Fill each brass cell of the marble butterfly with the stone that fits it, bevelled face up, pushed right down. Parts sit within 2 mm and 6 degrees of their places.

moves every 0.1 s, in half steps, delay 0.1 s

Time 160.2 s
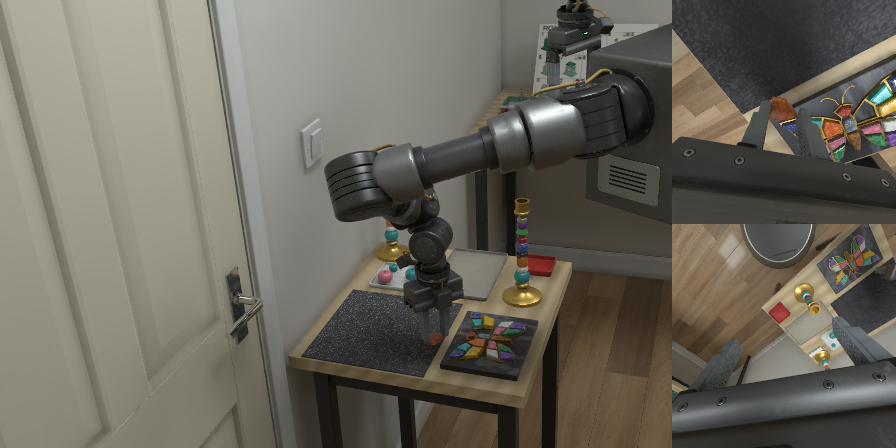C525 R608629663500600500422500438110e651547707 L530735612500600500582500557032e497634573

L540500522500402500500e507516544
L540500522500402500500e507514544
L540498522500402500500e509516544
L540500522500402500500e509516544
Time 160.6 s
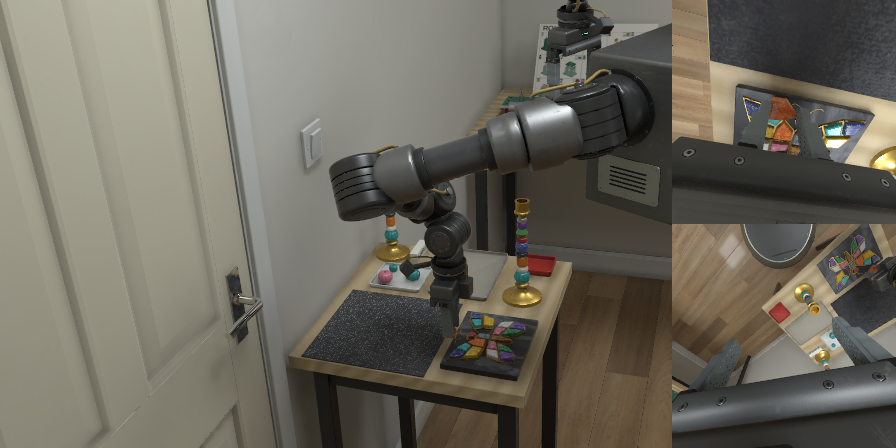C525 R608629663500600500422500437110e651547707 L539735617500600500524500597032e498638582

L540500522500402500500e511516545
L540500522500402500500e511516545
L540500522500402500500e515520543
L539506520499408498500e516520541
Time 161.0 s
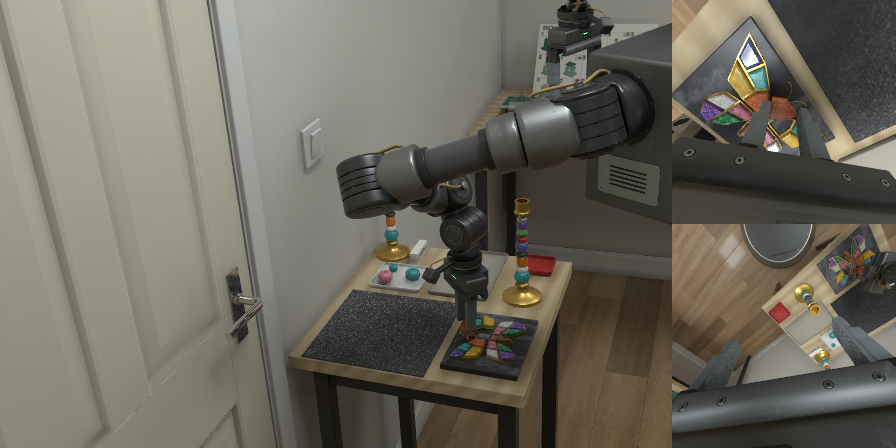C525 R608629663500600500422500437110e651547707 L547735622500600500454500589032e501642591

L534510520500416500500
L524514515500436500500
L518516509500458500500
L510512503500478500500
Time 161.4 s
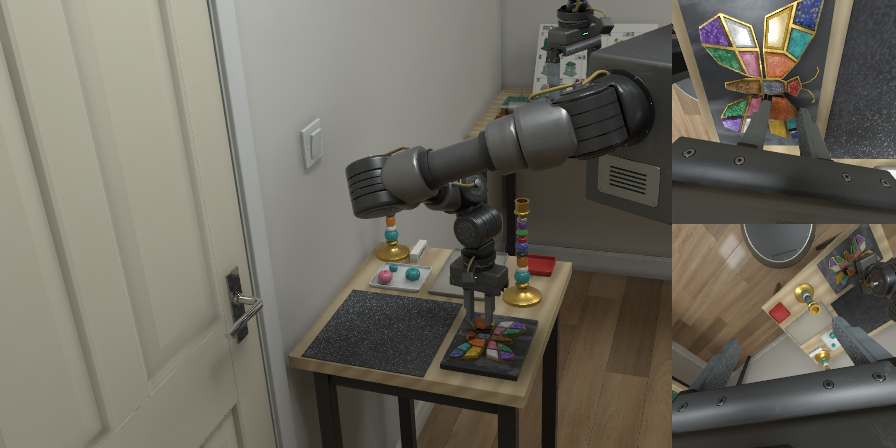C525 R608629663500600500422500437110e652547707 L553737625500600500414500552032e505646597

hold
hold
hold
L500506500
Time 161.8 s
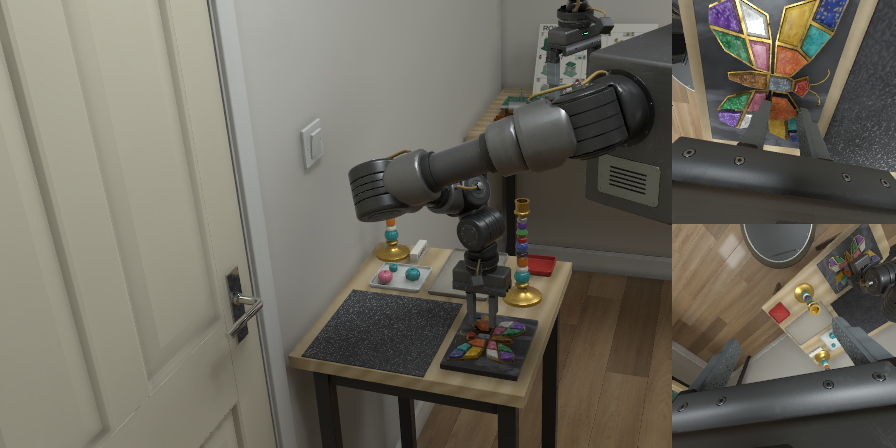C525 R608629663500600500422500437110e652547707 L554738625500600500411500546032e505647598

L499514498
L499516498
L500512500502500499500
hold
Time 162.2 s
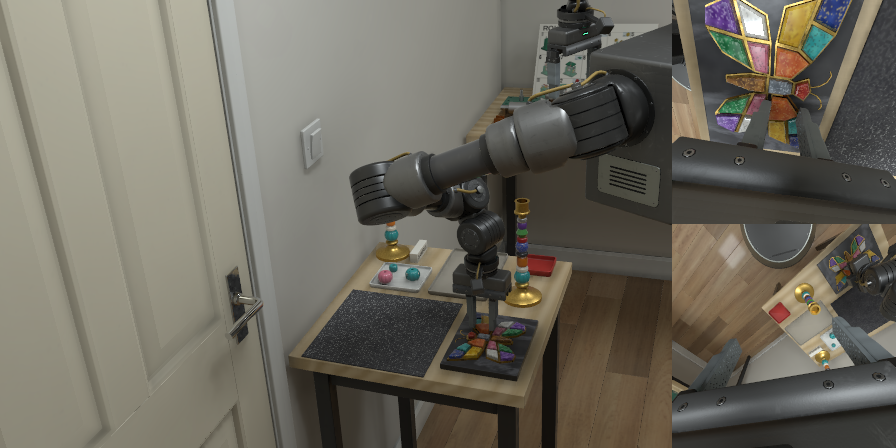C525 R608629663500600500422500437110e652547707 L554741625500600500411500546032e506648596

L500502500
hold
hold
L500500500
hold
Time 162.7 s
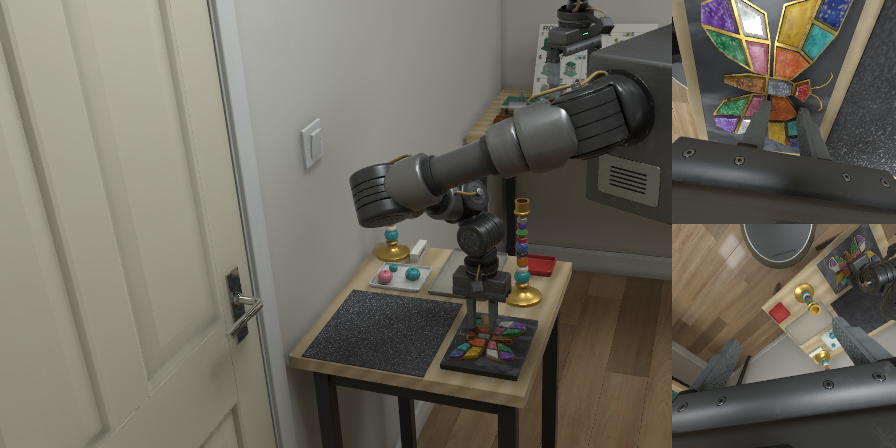C525 R608629663500600500422500437110e652547707 L554741625500600501411500546032e505648596

hold
hold
L500500500500500500510
L500500500500500500506
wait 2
L500498500
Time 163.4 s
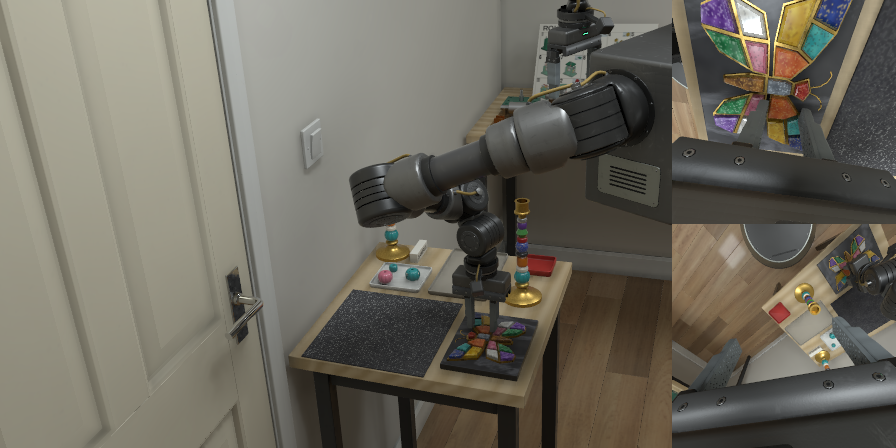C525 R608629663500600500422500437110e651547707 L554741625500600501411500546038e505648596

L500490500
L494484502
L480490509
L473498514
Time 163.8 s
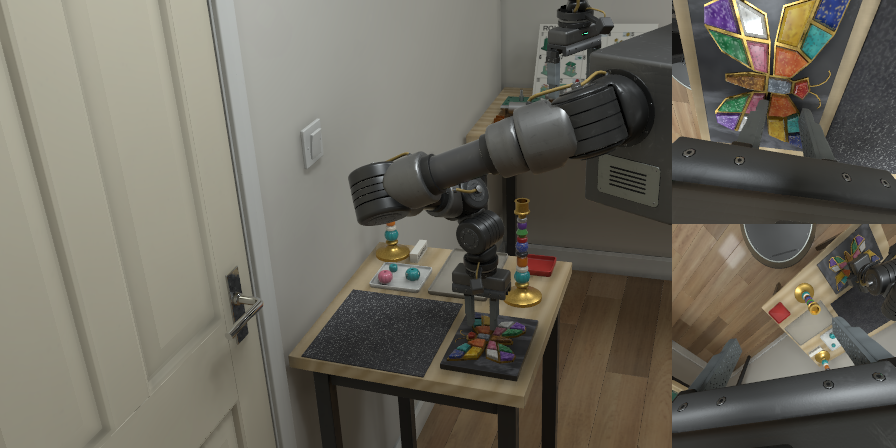C525 R608629663500600500422500437110e652547707 L553739626500600501411500547038e504646596

L481506511
L491510505
L499512503
L501510502
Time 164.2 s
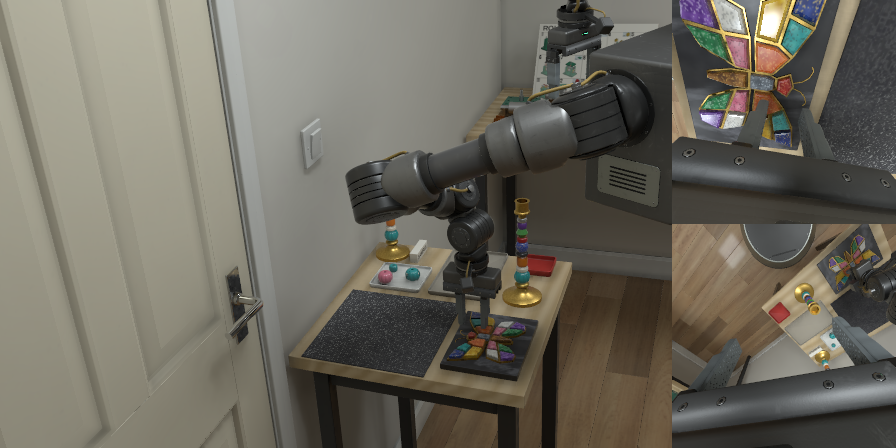C525 R607629663500600500422500437110e652547707 L549741628500600500411500546038e504647594

L500506500
hold
L500504500
hold
L500496500500500500540
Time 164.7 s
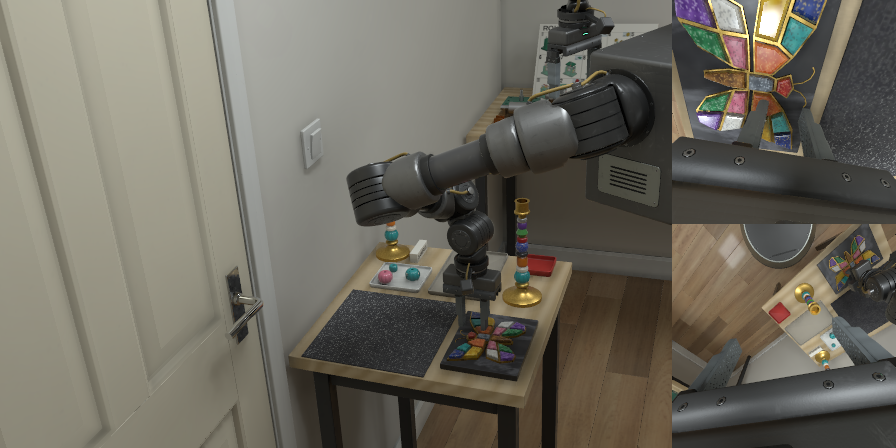C525 R608629663500600500422500437110e651547707 L549741628500600500411500546038e504647594

L499476498500500500540
L496450495501500502540
L494426489501500502540e481432511
L488410485500500500540e477404512
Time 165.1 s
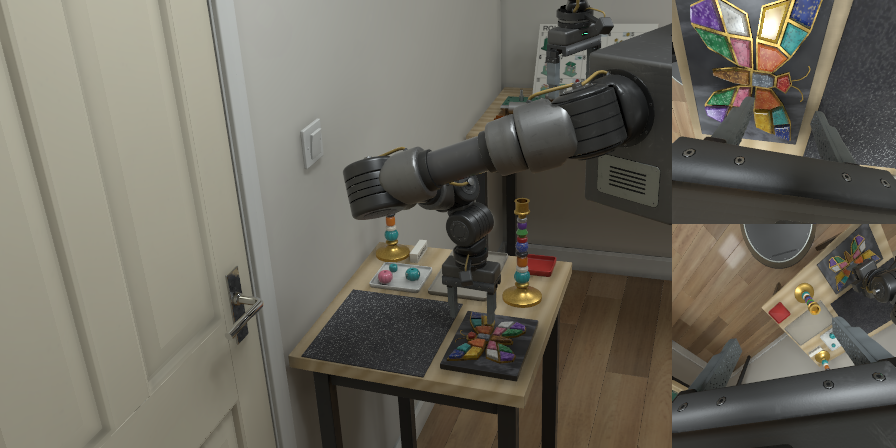C525 R607629663500600500422500437110e651547707 L549732627500600501411499547084e502640595

L482404479500500500526e477394502
L479412471e478408480
L479420469497500499500e485426469
L481434471e487432469
